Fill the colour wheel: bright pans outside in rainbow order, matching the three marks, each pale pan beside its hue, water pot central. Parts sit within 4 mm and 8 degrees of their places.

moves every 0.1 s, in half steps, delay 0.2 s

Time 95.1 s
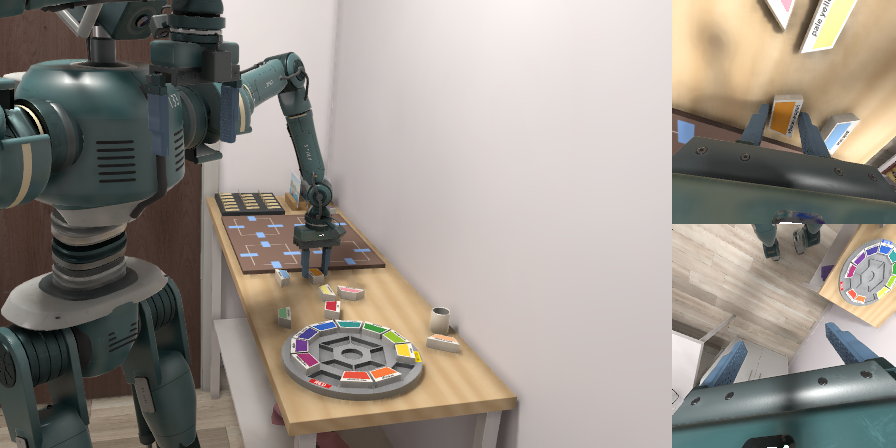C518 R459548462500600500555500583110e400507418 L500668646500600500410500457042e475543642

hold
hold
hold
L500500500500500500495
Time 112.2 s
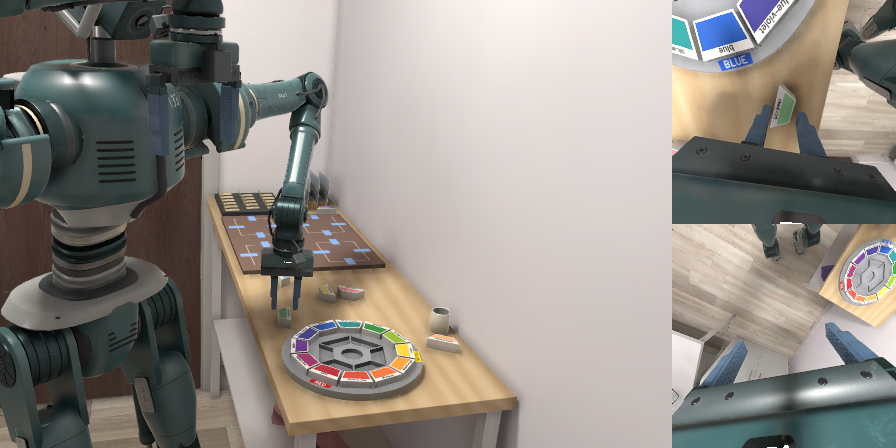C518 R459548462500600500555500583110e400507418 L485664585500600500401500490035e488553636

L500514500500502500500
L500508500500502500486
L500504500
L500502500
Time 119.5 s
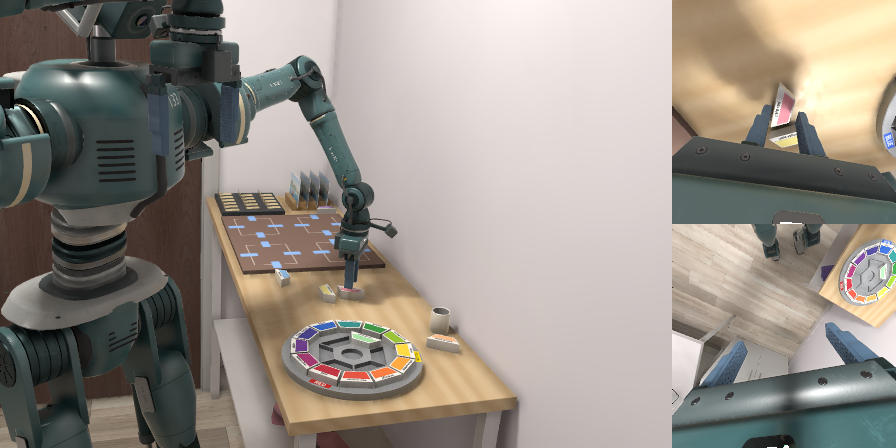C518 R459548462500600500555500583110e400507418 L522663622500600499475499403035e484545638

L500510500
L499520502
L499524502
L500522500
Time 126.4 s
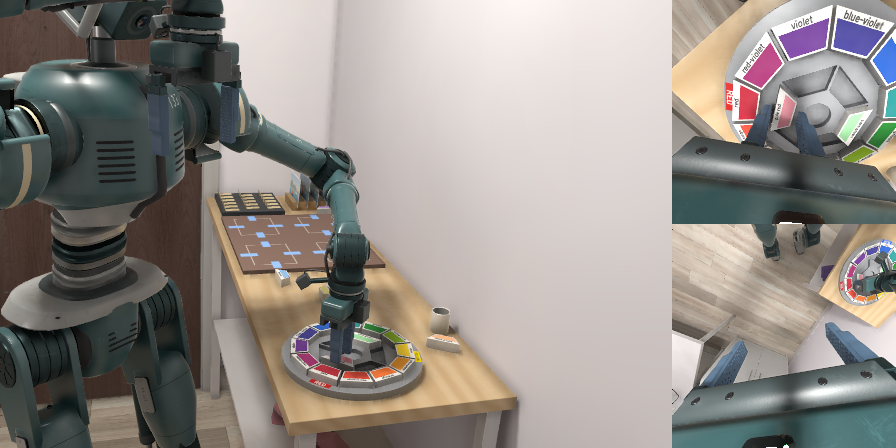C518 R459548462500600500555500583110e400507418 L516662536500600500546500589035e506590608

L482484551500466500500
L473496573502452501500
L467500597501436503500
L461502614499426502500
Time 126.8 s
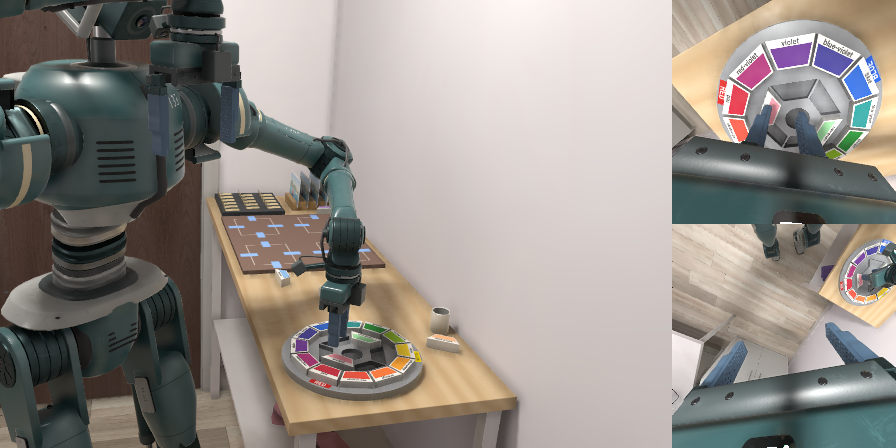C518 R459548462500600500555500583110e400507418 L513658544500600500529500596035e504585614

L458500621500420500500
L457500623502420501500
L458500621502420501500
L458500621500418500500
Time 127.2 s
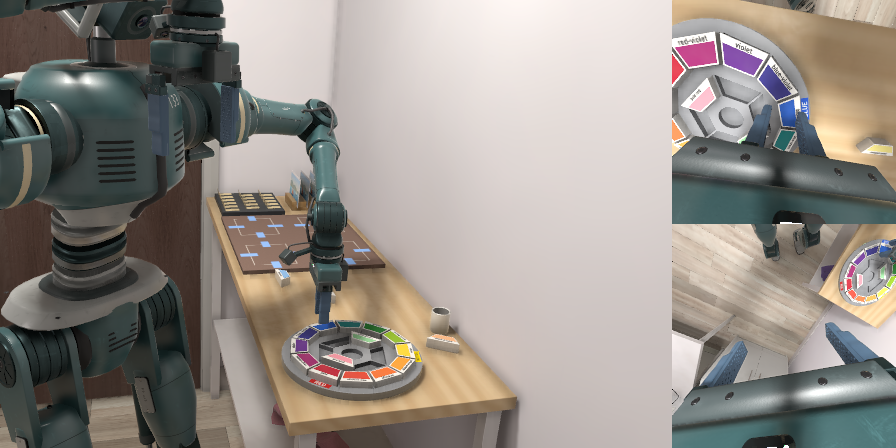C518 R459548462500600500555500583110e400507418 L504658569500600500473500596035e494567631

L460500622499418502500
L460500622499420502500e458418509
L460502622502420501500
L460502622502420501500
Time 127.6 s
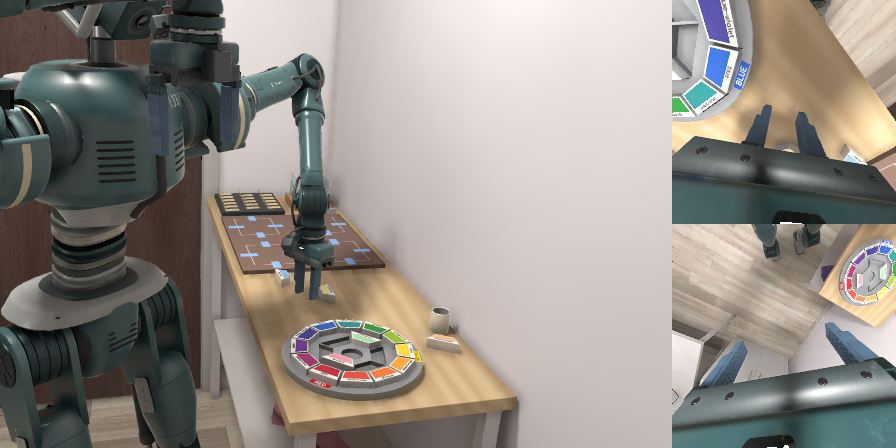C518 R459548462500600500555500583110e400507418 L495658596500600500423500564035e485543637

L458500621500420500500
L459500617500422500500
L464506604502432501500
L470512585502444501500
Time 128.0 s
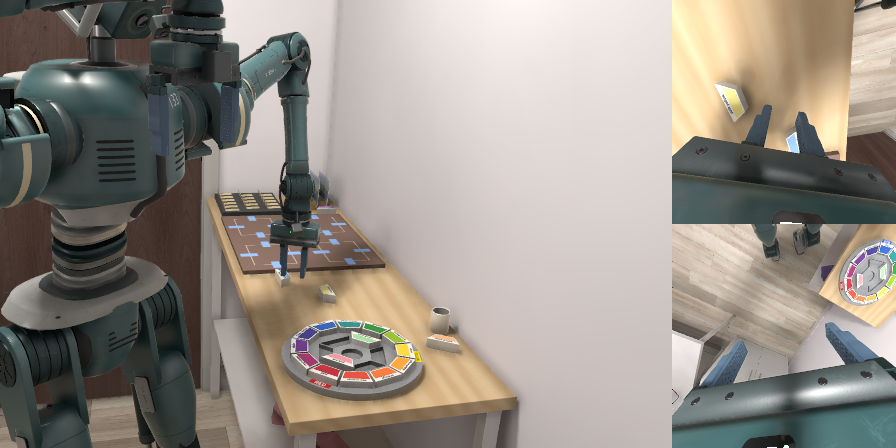C518 R459548462500600500555500583110e400507418 L486658623500600500400500508035e477531638

L481514557500462500500
L488512534500478500500
L494512515
L499512504
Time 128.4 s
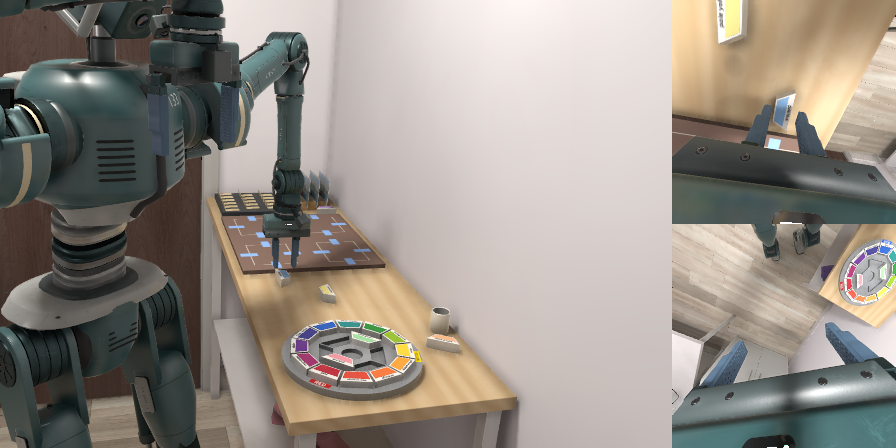C518 R459548462500600500555500583110e400507418 L481660638500600500404500473035e476530638

L503510499500500500500
L500506500
L500504500
hold
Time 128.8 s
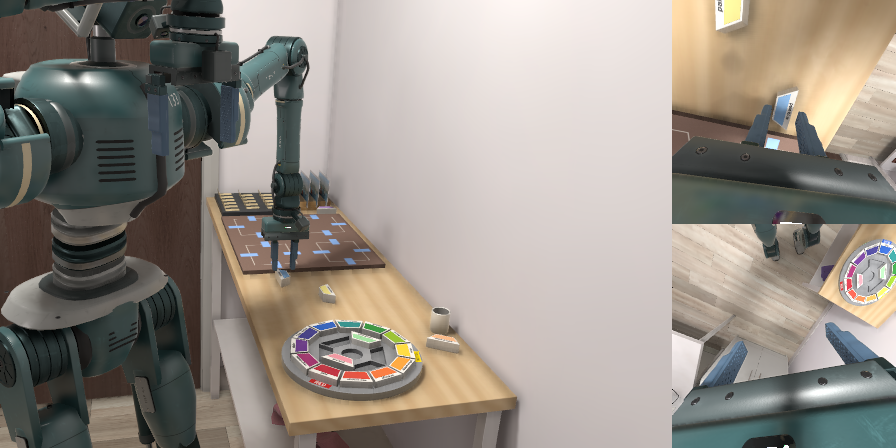C518 R459548462500600500555500583110e400507418 L480662640500600500405500469035e476532639

hold
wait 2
Le495502502
Le487500506
Le479502509
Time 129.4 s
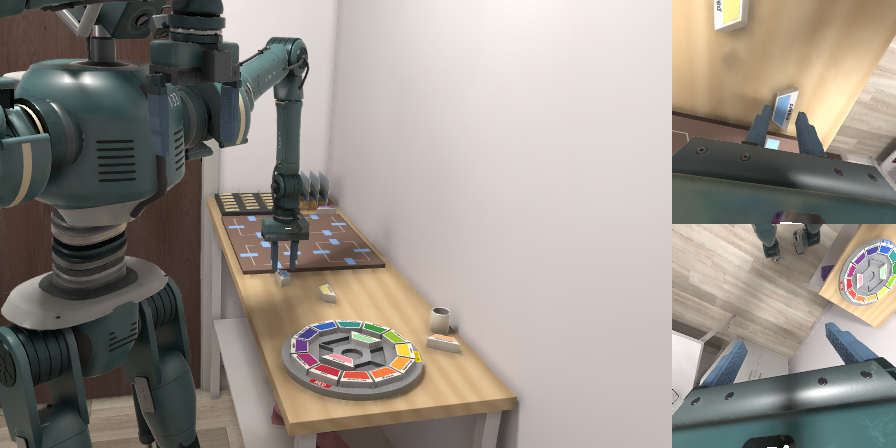C518 R459548462500600500555500583110e400507418 L480663640500600500405500469035e476533639

L500500500e469502513
L502500501e459506516
L502498501e450508517
Le446512517
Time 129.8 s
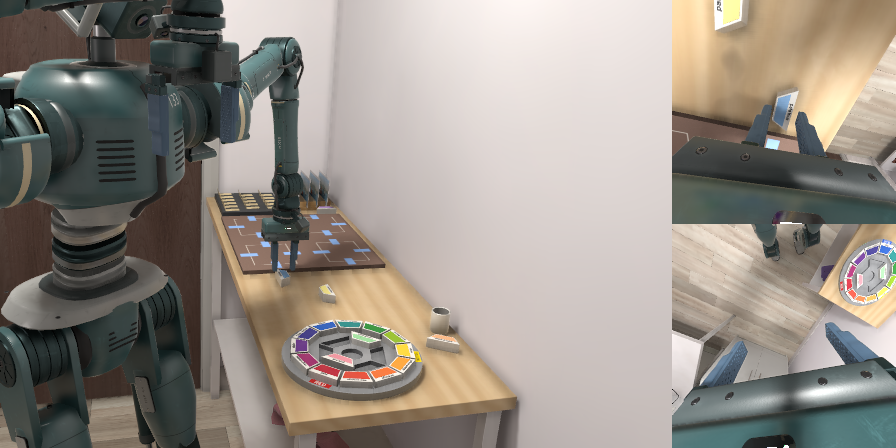C518 R459548462500600500555500583110e400507418 L480663640500600500405500469035e471533641

Le441516517
Le435522517
L502500501e434526514
Le428532512
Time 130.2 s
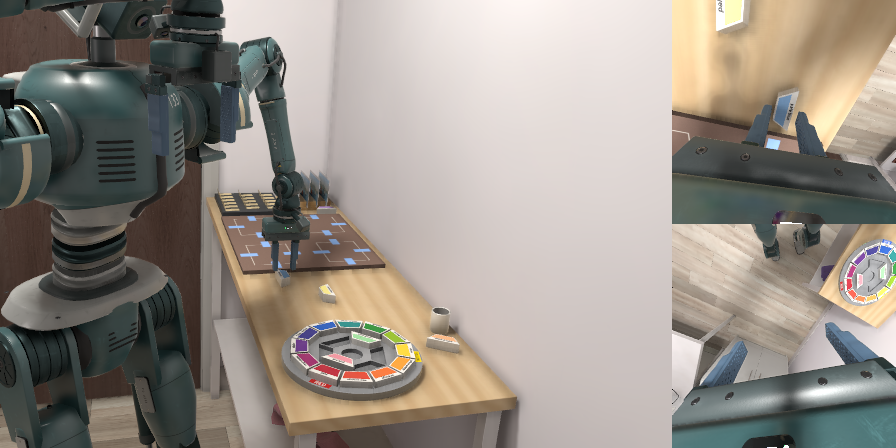C518 R459548462500600500555500583110e400507418 L480663640500600500405500469035e459536645

Le430536508
Le431540505
Le426548501
L502500501e426552496
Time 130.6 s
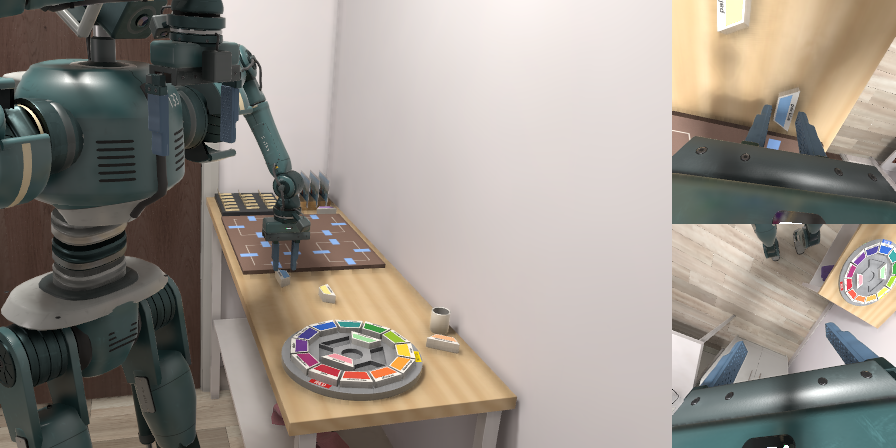C518 R459548462500600500555500583110e400507418 L480663640500600500405500469035e444542648

Le428560491
L502498501e433562484
Le443566481
Le457552483
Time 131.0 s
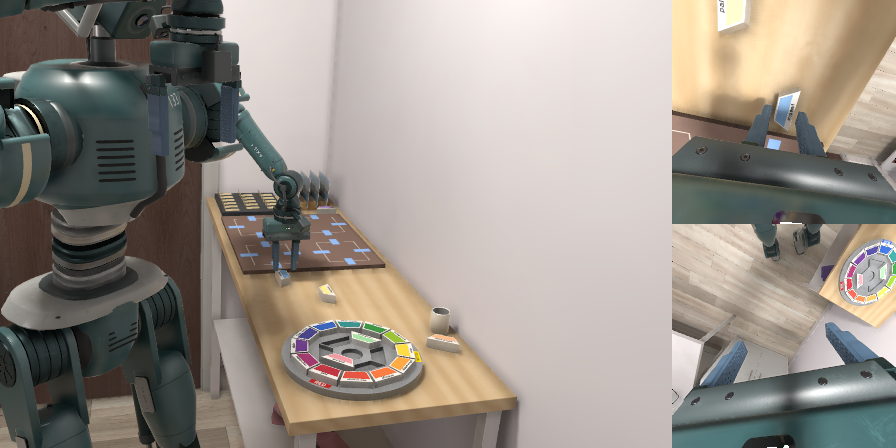C518 R459548462500600500555500583110e400507418 L480663640500600500405500469035e428554647

hold
hold
hold
L497512501
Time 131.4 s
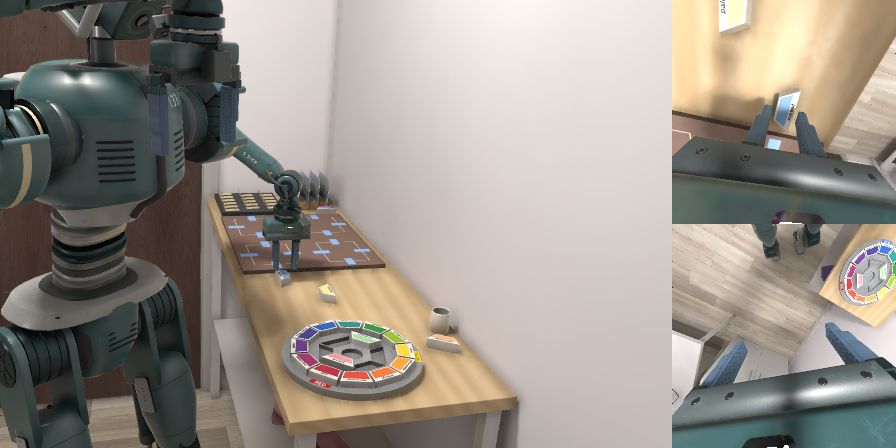C518 R459548462500600500555500583110e400507418 L480663640500600499405500468035e419564644

L495522502500502500500e509500504
L497526501e517496507
L499524502e521500506
L499516502e517492507
